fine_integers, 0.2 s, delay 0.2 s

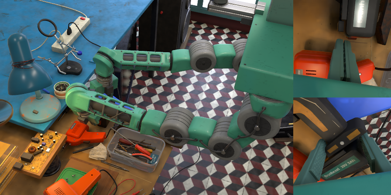R 613 16 38, 5 9 -99, -49 -87 -10, 61. L 602 120 33, -5 -37 -93, -99 15 0, 1. Base. Camera 74 1093 1204, 22 -70 -68, -94 -33 4
61337,1598,3814,-29444,7708,-456,6069,60151,12045,3256,18444,-21496,3574,80,0,0,0

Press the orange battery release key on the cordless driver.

61315,1609,3851,-29437,7703,-469,6010,59858,12553,3613,18792,-21249,3611,5596,-9,16,2
